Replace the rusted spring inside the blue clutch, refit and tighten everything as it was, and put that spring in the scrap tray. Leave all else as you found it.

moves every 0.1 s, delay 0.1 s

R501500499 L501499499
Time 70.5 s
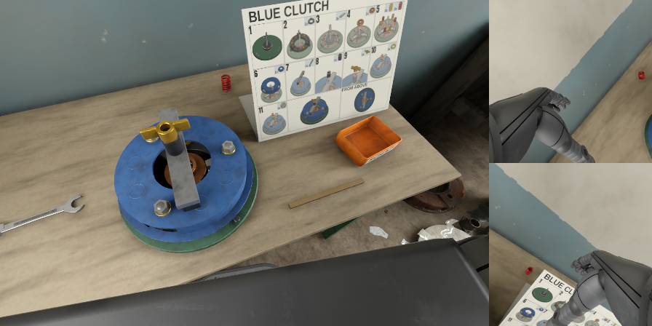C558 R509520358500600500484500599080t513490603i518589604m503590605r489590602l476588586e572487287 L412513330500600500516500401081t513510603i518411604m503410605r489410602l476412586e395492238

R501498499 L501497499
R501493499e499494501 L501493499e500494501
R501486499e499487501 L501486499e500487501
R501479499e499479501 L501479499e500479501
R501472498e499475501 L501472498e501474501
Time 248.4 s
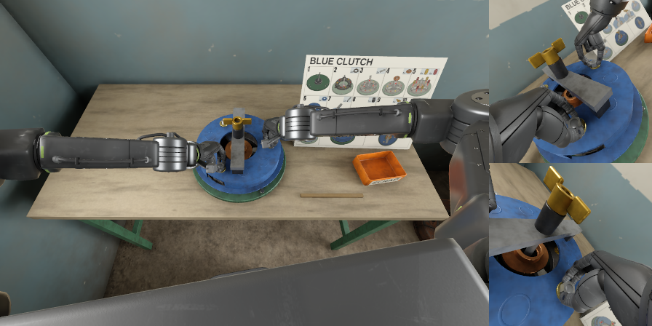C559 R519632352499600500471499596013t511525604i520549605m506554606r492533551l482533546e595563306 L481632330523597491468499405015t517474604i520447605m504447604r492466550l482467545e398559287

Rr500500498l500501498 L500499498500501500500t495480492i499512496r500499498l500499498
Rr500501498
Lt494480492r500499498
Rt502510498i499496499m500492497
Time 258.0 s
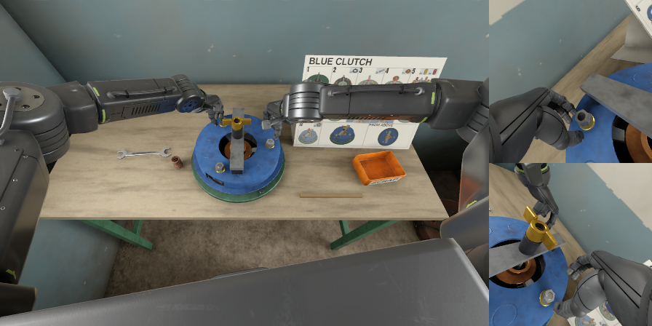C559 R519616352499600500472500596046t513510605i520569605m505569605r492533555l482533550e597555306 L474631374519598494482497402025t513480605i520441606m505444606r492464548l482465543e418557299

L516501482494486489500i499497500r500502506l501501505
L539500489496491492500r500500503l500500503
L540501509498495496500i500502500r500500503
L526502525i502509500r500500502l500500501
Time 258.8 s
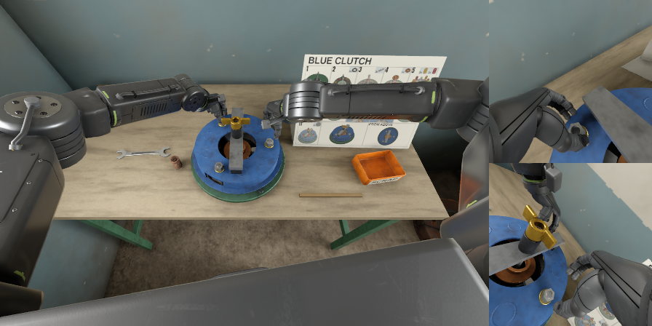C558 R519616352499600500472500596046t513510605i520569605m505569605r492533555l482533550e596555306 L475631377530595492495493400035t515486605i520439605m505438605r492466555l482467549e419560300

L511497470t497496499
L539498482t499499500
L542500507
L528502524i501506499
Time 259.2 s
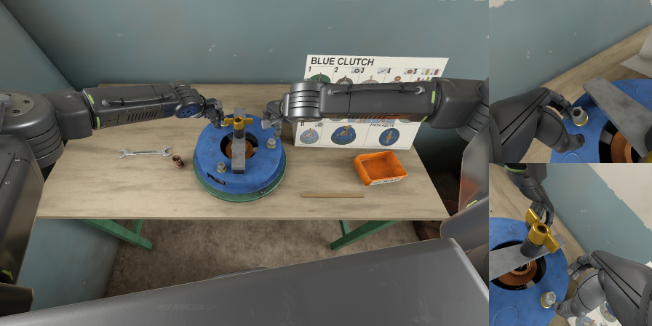C559 R520616352500600500472500596046t513510605i520569605m505569605r492533555l482533550e598555306 L483631371531595493496494400036t512483604i519434606m504434606r492466555l482467550e421559300

L492502524i501505499e517509504
L463500514i501501500e491504496
L459499490e470494490
L474497472t496495499e466490489
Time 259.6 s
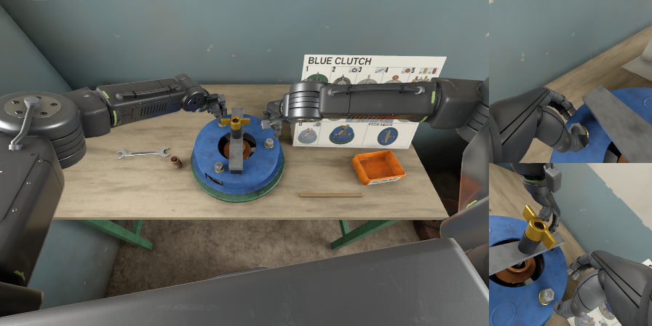C558 R519616352499600500472500596046t513510605i520569605m505569605r492533555l482533550e596555306 L475632377530595492495493400035t514486605i520439605m505438605r492466555l482467550e420560300

L511497470e488491497
L539498482t500499500e515498506
L542500507
L528502523i501506499
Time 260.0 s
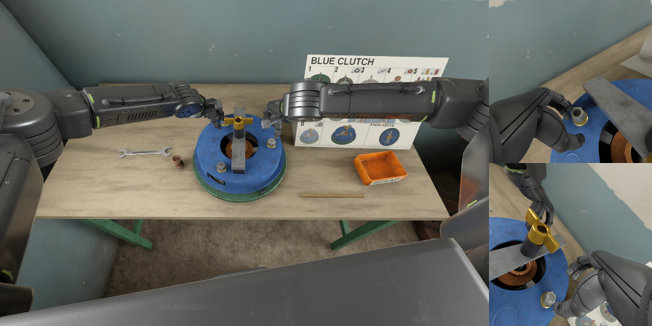C559 R520616352500600500472500596046t513510605i520569605m505569605r492533555l482533550e598555306 L483631371530595493496494400036t513483604i520435606m504435606r492466555l482467550e421558300

L492502524i500505500
L463500514i500501500
L459499490e470495490
L474497472t495496499
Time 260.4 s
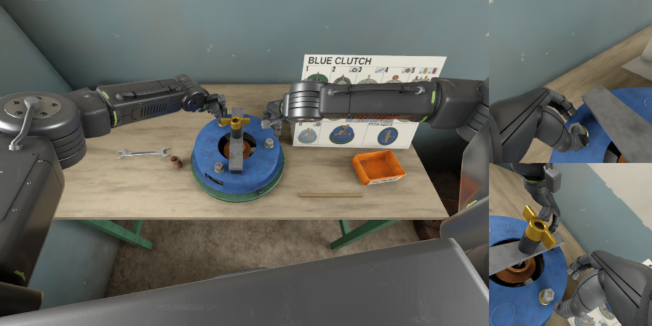C558 R519616352499600500472500596046t513510605i520569605m505569605r492533555l482533550e596555306 L475632377530595492495493400035t515486605i520439605m505438605r492466555l482467550e420560300

L511497470
L540499482
L542500507
L528502524i501506499
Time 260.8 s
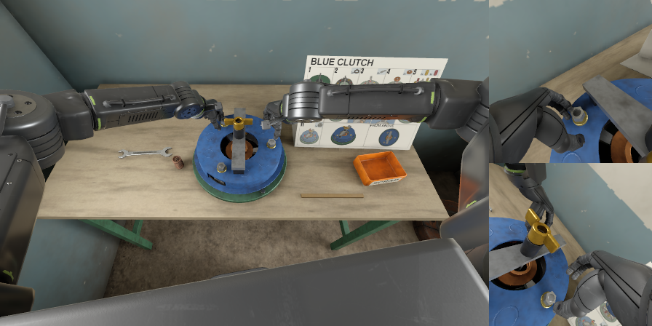C559 R520616352500600500472500596046t513510605i520569605m505569605r492533555l482533550e598555306 L483632371530595493496494400036t512483604i520435606m504434606r492466555l482467550e422559300

L492502524i500505500e517509504
L463500514i500501500e490503495
L458498490e470495492
L473496472t496496500e466490490
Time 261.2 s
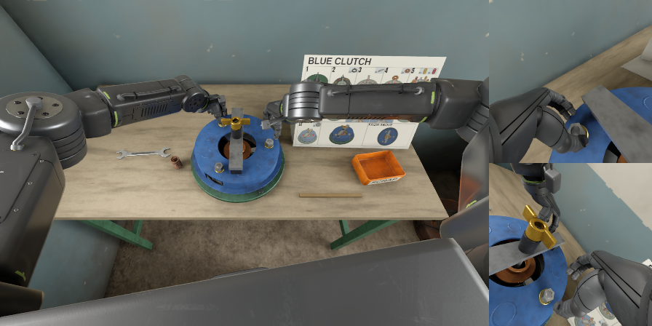C558 R519616352499600500472500596046t513510605i520569605m505569605r492533555l482533550e596555306 L475632377530595492495493400034t514486604i520439605m505438605r492466555l482467550e420560300

L511497470e488491497
L540498482e516497506
L542500507
L528503523
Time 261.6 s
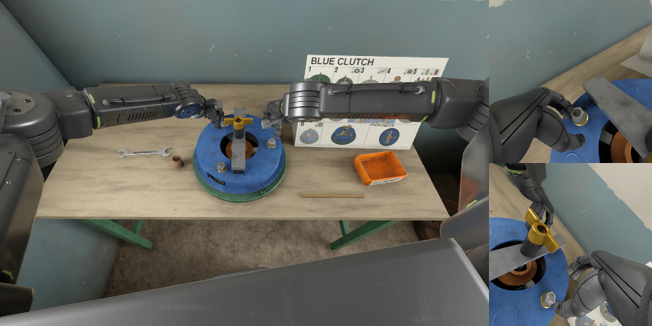C559 R519616352500600500472500596046t513510605i520569605m505569605r492533555l482533550e598555306 L483631371530595493496494400035t512483605i520435606m504434605r492466555l482467550e422558300

L492503524i500504500
L463500514i500501500
L458499490
L474497472e466488489
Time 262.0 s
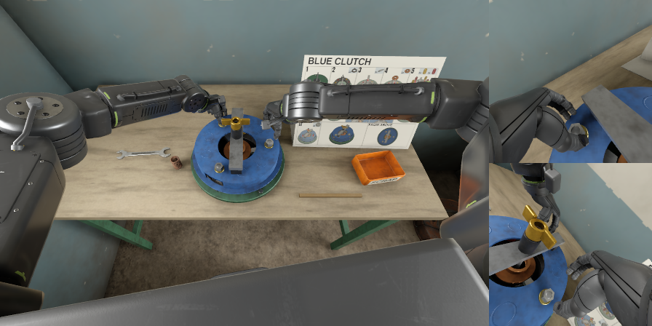C558 R519616352499600500472500596046t513510605i520569605m505569605r492533555l482533550e596555306 L475632377530595492495493400034t514485605i520439605m505438605r492466555l482467550e420561300

L511497470e489490498
L540498482e516497507
L542500507e535507512
L527502523e539513512
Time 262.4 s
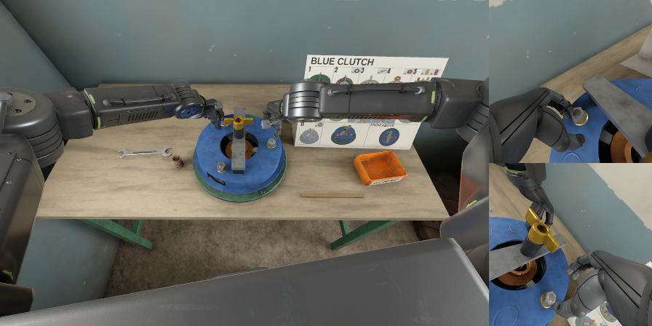C559 R520616352500600500472500596046t513510605i520569605m505569605r492533555l482533550e598555306 L483631371530595493496494400036t512483605i520435606m504434605r492466555l482467550e422558300

L492502524e517511504
L463500514e490505495
L459499490
L474497472
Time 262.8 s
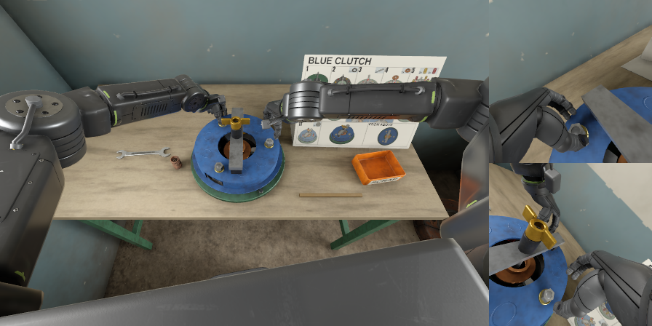C558 R519616352499600500472500596046t513510605i520569605m505569605r492533555l482533550e596555306 L475632377530595492495493400034t514485605i520439605m505438605r492466555l482467550e420560300

L511498470
L540498482
L542500507
L528502524i501506500
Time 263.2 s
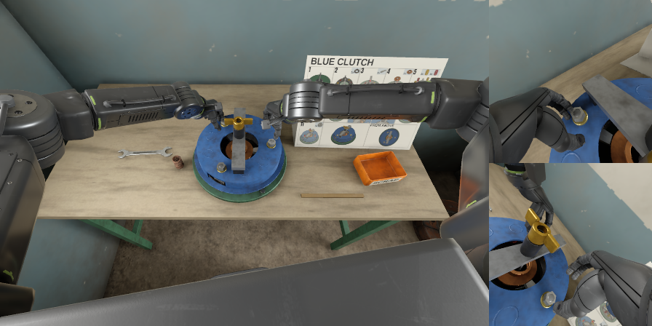C559 R520616352500600500472500596046t513510605i520569605m505569605r492533555l482533550e598555306 L483632371530595493496494400036t512483605i519435606m504434605r492466555l482467550e422559300

L492503524i501505500e518510505
L463500514i500501500e491504497
L458498490e470494492
L473496472e466489490
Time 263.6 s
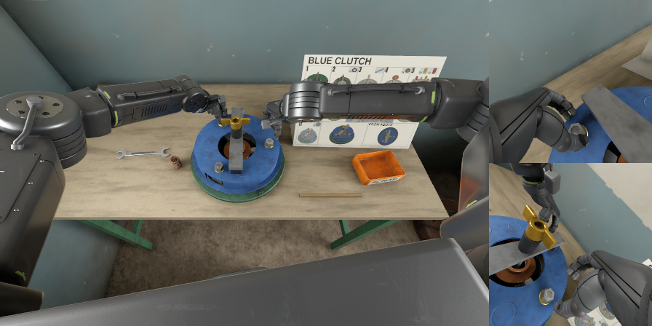C558 R519616352499600500472500596046t513510605i520569605m505569605r492533555l482533550e596555306 L475632377530595492495493400034t514485605i520439606m505438605r492466555l482467550e420560300

L511498470e489491497
L540498482e516498506
L542500506
R503500499 L527502523
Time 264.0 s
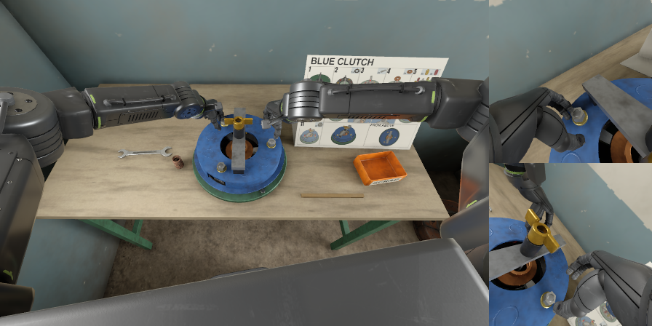C559 R520616352500600500472500596046t513510605i520569605m505569605r492533555l482533550e598555306 L483631371530595493496494400036t512483605i519435606m504434605r492466555l482467550e422558300

L492503524i501505499
L463500515i500501500
L459499491e470496490
L474497473e467487489
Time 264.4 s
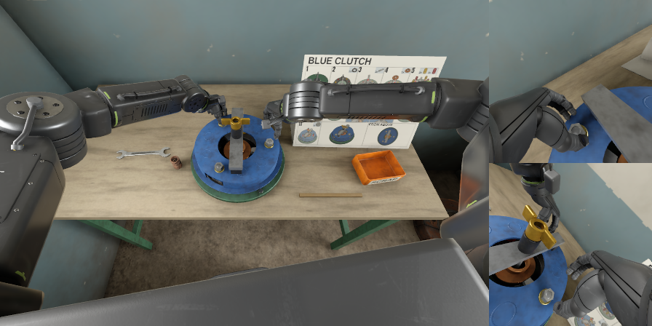C558 R519616352499600500472500596046t513510605i520569605m505569605r492533555l482533550e596555306 L475632377530595492495493400034t514485605i520439605m505438605r492466555l482467550e420560300

L511497470e489490498
L540498481e515499506
L541500506e535505512
L528502523e539512511
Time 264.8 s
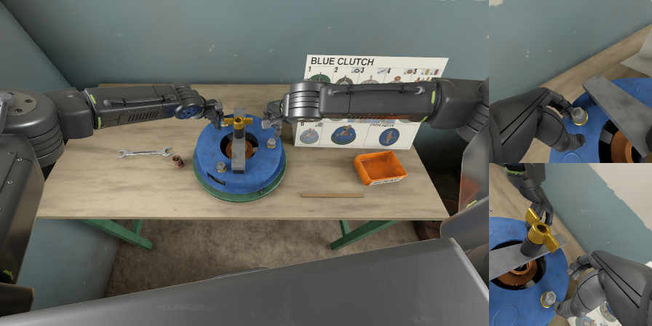C559 R520616352500600500472500596046t513510605i520569605m505569605r492533555l482533550e598555306 L482632371530595493496494400036t512483605i519434606m503435605r492466555l482467550e422558300

L495503522501500500500i501506499e516511504
L466500512502498500500i501501500e488504495
L472498497503496500500
L493496488503496500500i500499500
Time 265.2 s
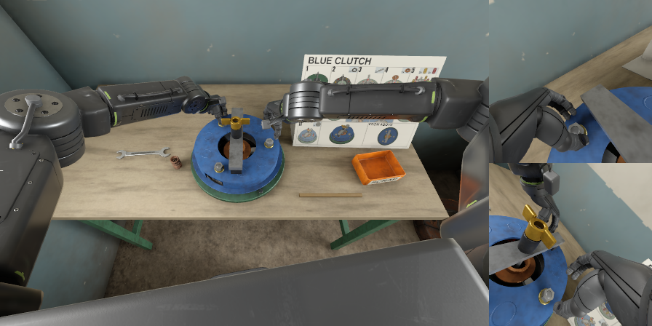C558 R519616352499600500472500596046t513510605i520569605m505569605r492533555l482533550e596555306 L476632377530595494498495400035t514486605i520439606m505438605r492466555l482467550e420559300

L511498487502497500500
L512498492
hold
hold
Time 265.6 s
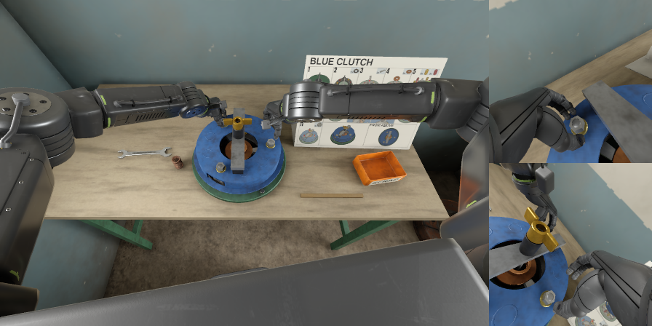C558 R519616352500600500472500596046t513510605i520569605m505569605r492533555l482533550e597555306 L480632374530595497500497400032t512483605i520438605m505438605r492466555l482467550e421559300

hold
hold
hold
L500500498t500497500i500503500m500502500
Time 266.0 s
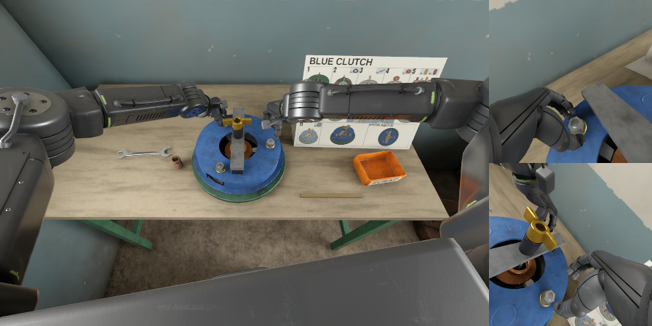C558 R519616352500600500472500596046t513510605i520569605m505569605r492533555l482533550e597555306 L480632374530595497500497400032t512483605i520438605m505438605r492466555l482467550e421559300

L501501498t500495500i500505500m500505500
Lt500495500i500505500
L500500498t500495500i500505500m500505500
Lt500495500i500505500m500505500
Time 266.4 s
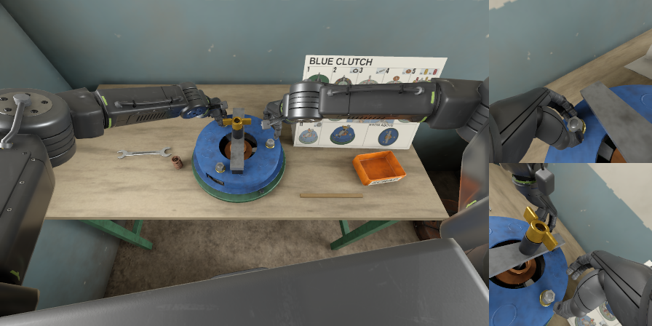C558 R519616352500600500472500596046t513510605i520569605m505569605r492533555l482533550e597555306 L480632374530595497500497400022t513478605i520444605m505443605r492466555l482467550e421559300

L499499498500501500500t500496500i500505500m501500500
L500499498500506500500t500499500i500501500m500501500
L500499498500513500500t501491497i499505498m500505498r500500499l500500499
L500499499500518500500t502483494i498509497m499509496r500500497l500500498
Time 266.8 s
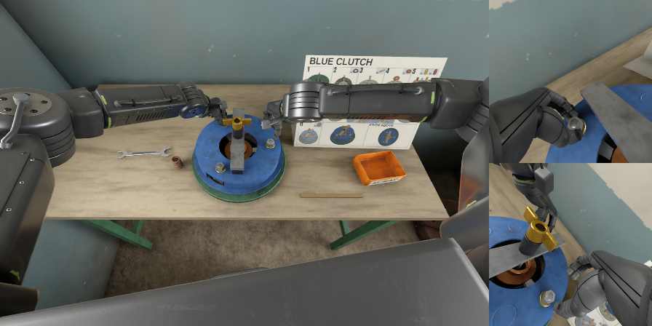C559 R519616352500600500472500596046t513510605i520569605m505569605r492533555l482533550e597555306 L480632374530595495494496400019t513475605i520444606m505444606r492466555l482467550e421559300

L500499499500519500500i498510497
L500499499501520500500t500486495m500508497l501500498
L500499499501520500500m500507498r500500498l501500498
L499499499501520500500r500500498
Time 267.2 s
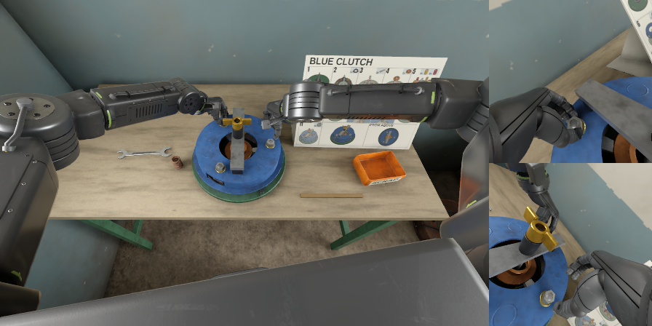C559 R519616352500600500472500596046t513510605i520569605m505569605r492533555l482533550e597555306 L480632374528595488472497404016t514475604i520446605m505446604r492466552l483467547e421562300

L499499499500520500500t499483494r500500498l500500498
L499499499500520500500t498484495r500500498l500500498
L499499499500519500500t498482494r500500498
L499499499500514500500t496485495i499507498m501505499r500499498l500499498
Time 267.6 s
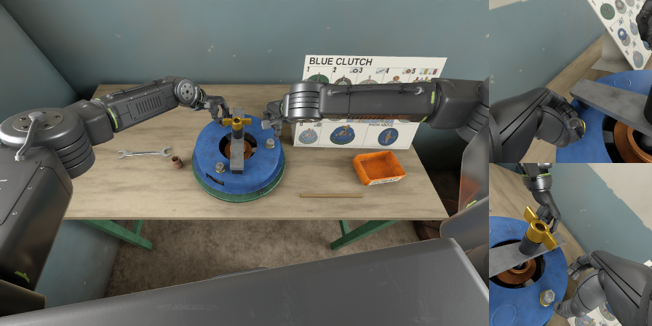C558 R519616352500600500472500596046t513510605i520569605m505569605r492533555l482533550e597555306 L480632374524595482451497413015t516474604i519447605m504447604r492467550l483467545e424568299

Lt496482493i499508497
Lt495480492i499509497m501507498
Lt495479492i499509497r499499499l500499499
Lt494479492
L499499498
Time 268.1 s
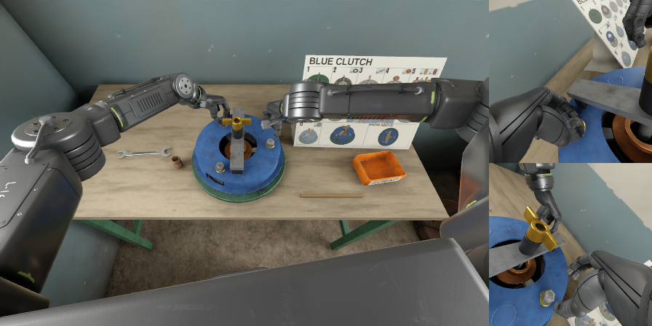C558 R519616352500600500472500596046t513510605i520569605m505569605r492533555l482533550e597555306 L480632374523595481445497416015t516474604i520447605m505446604r491465548l482465543e426569299

Lt496489497i499504499m500504499
L499498498t501500500i499500500m500501500r501500500
R495494498 L499496498t500501500i500499500m500499500
R487485498500498500500 L499493498t500501500i500499500m500498500
R477473497500496500500 L499488498t499502500i500498500m500497500
R468462496500495500500 L499483498t499502500i500497500m500497500
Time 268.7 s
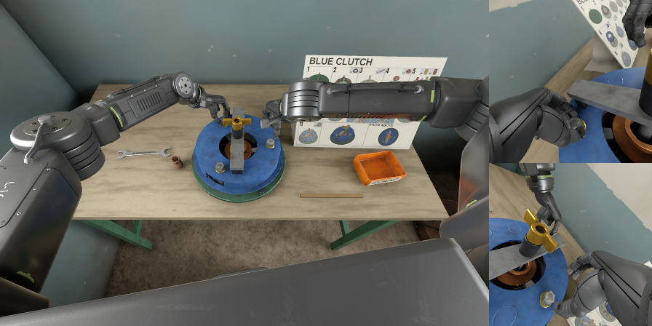C559 R517613352500600500471500596046t513510605i520569605m505569605r492533555l482533550e595554307 L480631374523595481445496417019t517477605i520445605m505445604r492465548l482465543e425568299

R457462494500494500500 L493478496t498509500i500492500m500491501r499500502l500501501e489486500
R447472493500492500500e460486523 L482475492502501501500t497513500i500487500m500487501r499501503l500501504e476481496
R439484493500490500500 L467477486503502502500m500490501
R434493493500489500500 L453484480504503503500t498506499r500501505
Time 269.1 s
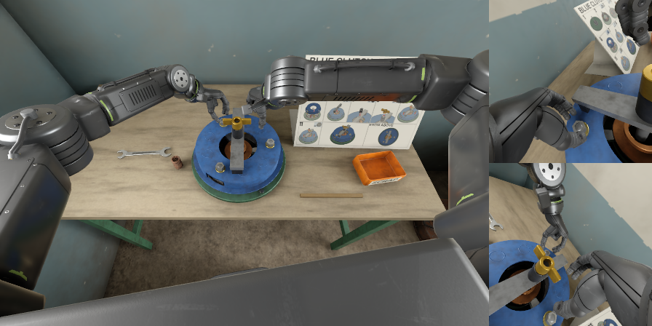C558 R502602350500600500463500593046t513510605i520569605m505569605r492533555l482533550e583549314 L477624373522596482445497417040t515486605i519435605m505434605r492466550l482466545e417562298

R435504493500490500500 L444490477504503504500l500501504
R439518493500491500500 L440493475504503505500t499501500r500500503e452491472
R444531493500491500500 L439493475504503505500r500500502e455491470
R448539494501491501500 L439494475504503505500e459493469
